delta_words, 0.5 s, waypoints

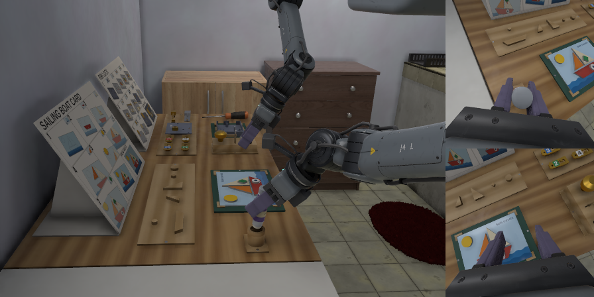R 74 394 1121, -52 85 9, 17 0 99, 60. L 80 413 756, -57 74 35, 52 0 85, 29. Base. Camera 508, 1 35 94, 100 -2 0

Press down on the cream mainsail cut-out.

R right 0 L left 1 down 12 close 13 B500500500
